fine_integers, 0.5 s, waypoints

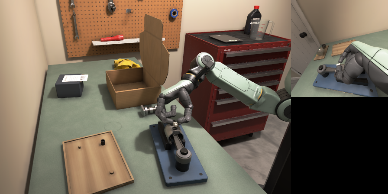R 548 -9 97, 16 75 -65, 98 -20 1, 3, tips 22 39 129, 24 68 131, 8 53 80, -13 50 71. Base. Camera 778 496 490, -23 -85 -47, -97 25 1
54833,-900,9743,-18994,-15523,-8851,276,2220,3866,12874,2436,6824,13107,809,5280,7954,-1331,4990,7118,0,0,0

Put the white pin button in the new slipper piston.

55414,-1051,10743,-19212,-15682,-8566,30,2194,4078,12776,2532,6444,12864,809,5279,8091,-1329,4933,7163,-15,1,1
